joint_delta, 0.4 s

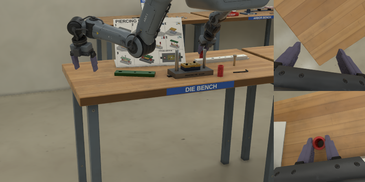R joints 65 40 -107 35 -21 1 -66, 676 -550 55, 55 -16 -82, -28 -96 -1, 30. L joints 25 -2 13 79 36 -102 72, 559 317 116, 11 -22 -97, -88 -48 1, 94. Torso joints 609. Base. Camera -956 1050 566, 78 -53 -32, -56 -83 -1

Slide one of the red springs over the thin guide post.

R507508500513495495499470 B500500500
